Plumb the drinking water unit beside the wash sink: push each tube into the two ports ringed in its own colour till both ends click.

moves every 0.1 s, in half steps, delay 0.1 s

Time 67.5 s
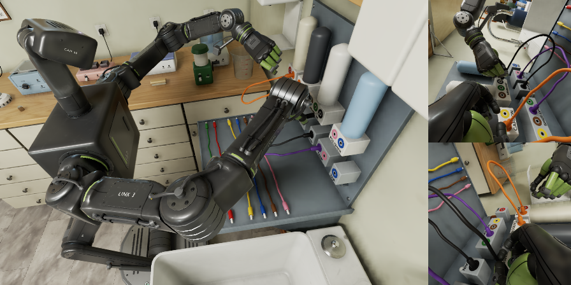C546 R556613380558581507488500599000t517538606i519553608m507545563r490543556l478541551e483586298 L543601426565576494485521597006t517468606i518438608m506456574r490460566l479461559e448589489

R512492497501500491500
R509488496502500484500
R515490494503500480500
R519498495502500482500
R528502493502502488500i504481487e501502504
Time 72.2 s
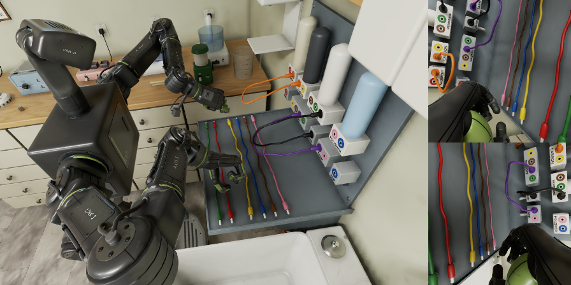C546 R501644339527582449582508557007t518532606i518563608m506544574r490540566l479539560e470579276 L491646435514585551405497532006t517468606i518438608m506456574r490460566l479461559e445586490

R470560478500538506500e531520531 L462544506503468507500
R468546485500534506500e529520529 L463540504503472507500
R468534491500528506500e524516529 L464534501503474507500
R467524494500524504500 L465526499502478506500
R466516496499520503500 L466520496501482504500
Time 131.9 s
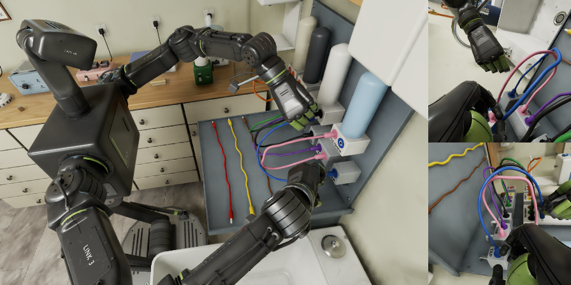C546 R552627321571571505499493600007t518532606i518563608m506544574r490540566l479539560e457600257 L553607360560579516488489599000t517465607i519450609m506455563r490457556l478458551e471576432

R496496420490510497500 L512512437497500499500
R499498427490508497500 L511514457496500500500
R503498441493506498500 L511514474
R501498454496504500500 L509512484
R500498468496504500500e492494497 L503508492499500498500
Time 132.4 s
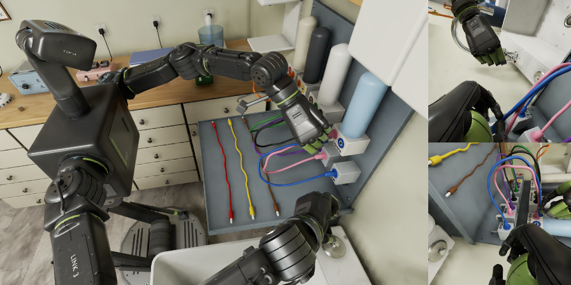C546 R553628304572570497505499600007t518532606i518563608m506544574r490540566l479539560e451601253 L556611350559579515488491599000t517465607i519450609m506455563r490457556l478458551e472581417

R499496481 L500504496
L497500499499500498500
R498496501
hold
hold
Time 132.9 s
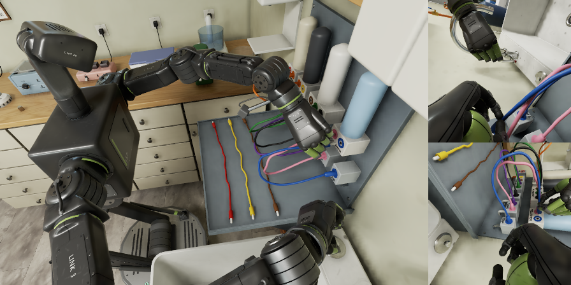C546 R553627301572570496506500600007t518532606i518563608m506544574r490540566l479539560e450600253 L557612349560579514488491599000t517465607i519450609m506455563r490457556l478458551e472582416

hold
hold
hold
Le499496496
hold
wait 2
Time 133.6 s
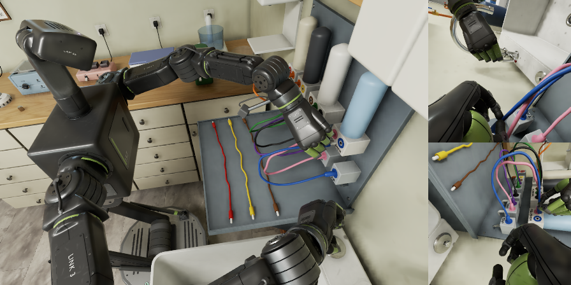C546 R553627302572570496506500600007t518532606i518563608m506544574r490540566l479539560e450600253 L557612349560579514488492599000t517465607i519450609m506455563r490457556l478458551e472581417

hold
R496496501
R494496502 L493498503 B501500500
R490496502 L488498503 B504500500
R483498500 L484498502 B507500500
R480498499 L479500502 B510500500
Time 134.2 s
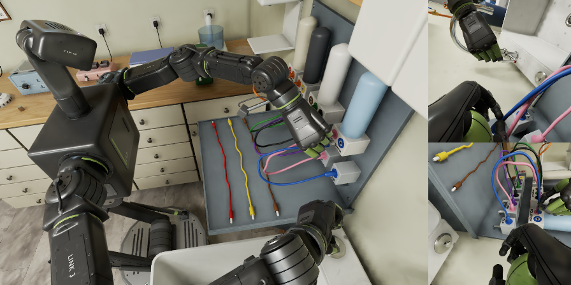C546 R553627301572569496506500600007t518532606i518563608m506544574r490540566l479539560e450600252 L556611349560578514488491599000t517465607i519450609m506455563r490457556l478458551e473581418

R477498501 L475500501 B512500500
R475498501 L474498499 B513500500
R474498499 L475498501 B512500500
R478496498 L477498501 B510500500
R483496500 L481496501 B507500500
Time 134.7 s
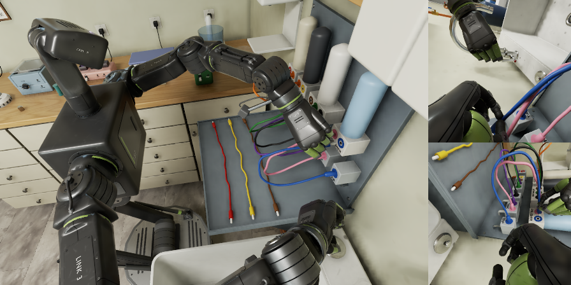C546 R554628302572570496506500600007t518532606i518563608m506544574r490540566l479539560e451601250 L557612349560579514488492599000t517465607i519450609m506455563r490457556l478458551e479578425

R488496503
L494498502
hold
hold
hold
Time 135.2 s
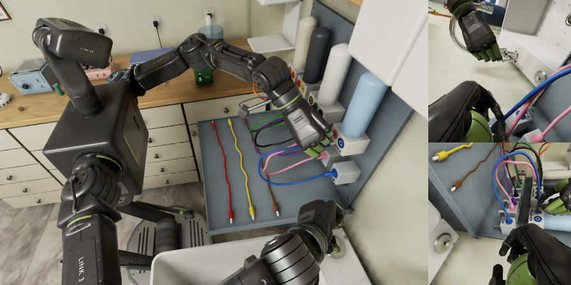C546 R553627301572569496506500600007t518532606i518563608m506544574r490540566l479539560e451601250 L556612349560578514488492599000t517465607i519450609m506455563r490457556l478458551e480577425

hold
hold
hold
L501500504
L509504505
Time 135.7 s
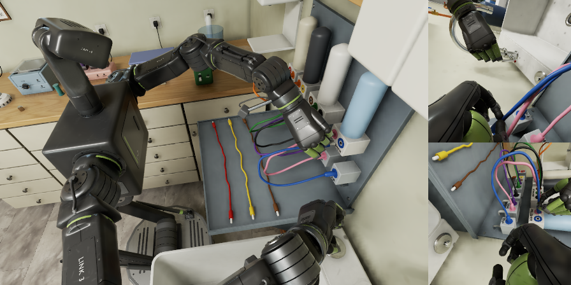C546 R553627302572570496506500600007t518532606i518563608m506544574r490540566l479539560e451601250 L557612349560579514488492599000t517465607i519450609m506455563r490457556l478458551e480578425

L512504504
L512502504
L515500505
L517498506
L512498504
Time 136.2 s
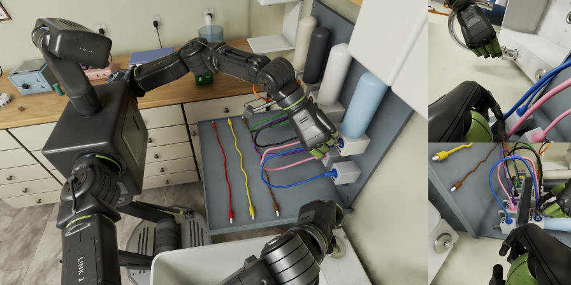C546 R553627302572569496506500600007t518532606i518563608m506544574r490540566l479539560e451601250 L561613350560579514488491599000t517465607i519450609m506455563r490457556l478458551e481581422

L505498502
L503494503
L504492499
L505490496
L505488496
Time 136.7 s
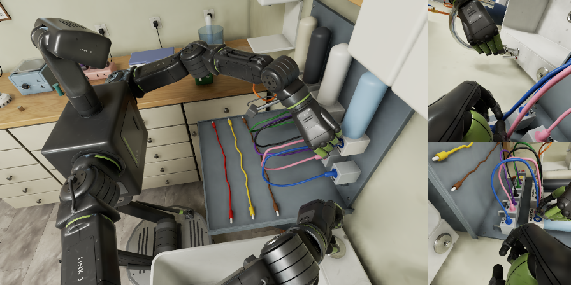C546 R553627302572569496506500600007t518532606i518563608m506544574r490540566l479539560e451601250 L562612349560579514488491599000t517465607i520450609m506455563r490457556l478458551e480581419

L504490500506502493500
L506496504515502488500
L509502507518502486500
L517504510516502487500
L524502512510500492500
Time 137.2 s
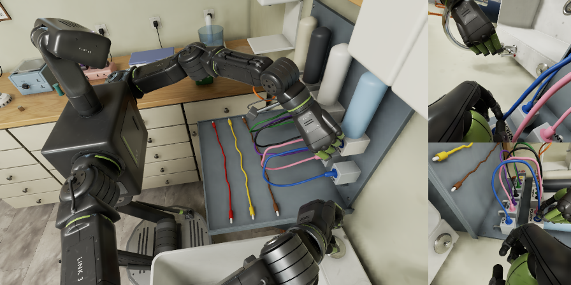C546 R553627302572569496506500600007t518532606i518563608m506544574r490540566l479539560e451601250 L563611349566573521488482598000t517465607i520450608m506455563r490457556l478458551e480580415

L533500517
L539500521501500497500
L540504521
hold
L533502517t503478488
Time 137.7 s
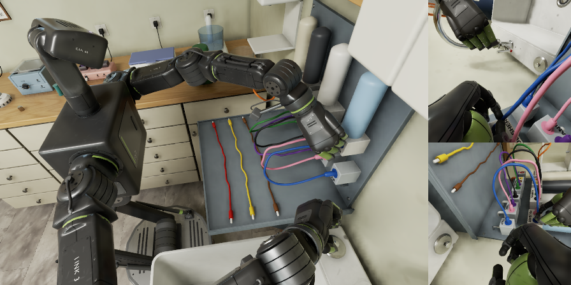C546 R551626302572569496506500600007t518532606i518563608m506544574r490540566l479539560e452601250 L565611349567571522489480597000t518465606i520450607m506455563r490457556l478458551e479583410

L522502513
L507500508
L493500505
L483500500
L483500500
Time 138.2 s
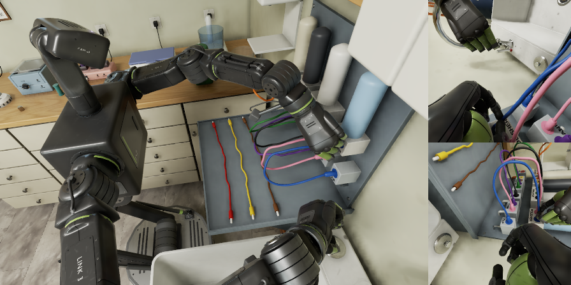C546 R554628302572570496506500600007t518532606i518563608m506544574r490540566l479539560e452601250 L564611349567570523488480597000t517465607i520450608m506455563r490457556l478458551e480580416

hold
hold
hold
L491498499t503479486
L489498500t502484490i503512489m500500502r500501502l500501501
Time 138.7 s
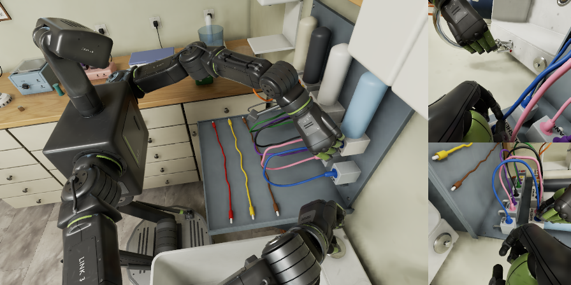C546 R554627302572570496506500600007t518532606i518563608m506544574r490540566l479539560e451601250 L564611349567570523488480597000t517464608i519450609m506455563r490457556l478458551e480580416

L487498499t501495496i500499496m500501506r500501503l501501503
R494496502 Lt501503499i499489499m500501510r500503508l501503506
R488498503500504500500 L483492494t501504499i499488499r500502505l501502507
R478498504500508500500 L478484487t502505500i499489501r500501503
R464502506501514502500 L471476488t501503499i499496500m500500502r500500502
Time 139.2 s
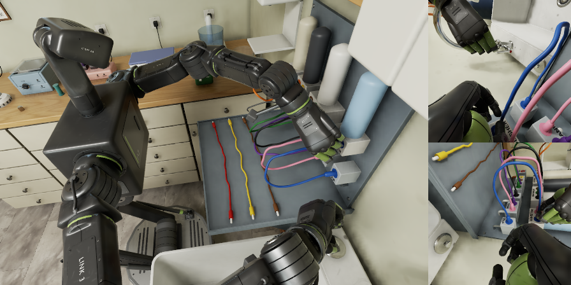C546 R552628302572570494508500600007t518532606i518563608m506544574r490540566l479539560e449602249 L562611348567570523488480597004t517468607i518440607m506456572r490460563l479461558e479579416

R454506509501520502500 L464472495t500501500m500500502l500500501
R444510516503526501500 L449480513500496500500i500501500r500500502l500500501
R439512520503530503500 L433492533500492500500t500499500r500500502e499480563
R445512519503530503500 L424502553497486499500t500499500e497480581
R455512518501526502500 L421508568495480498500
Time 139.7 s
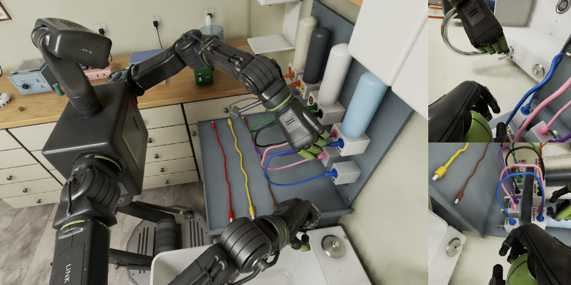C546 R539630304567571480530499595007t518532606i518563608m506544574r490540566l479539560e440604246 L549606350567570525485480597007t518469606i518438608m506457574r490460565l478461560e478572430

R463512515501522502500 L422514574497476497500
R468510511503520503500 L424516575497474499500
R471508509503520501500 L427516576496472500500
R474510510501520502500 L429516577496470500500e471474552
R473510513501520502500 L433518582496468500500e470476548
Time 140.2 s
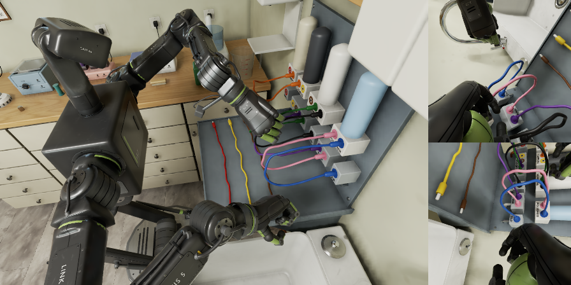C546 R529634306560572466550498586007t518532606i518563608m506544574r490540566l479539560e438605245 L526611372560570538460485590006t518468606i518438608m506457575r490460566l478461560e471564449

R474512515501520502500 L436520583496468500500e471480546
R475514518501520504500 L441522584495466498500
R479516523501524504500 L446526586497464497500
R483518533501528502500 L456530584497462499500
R485522543501530502500 L466536582495462498500
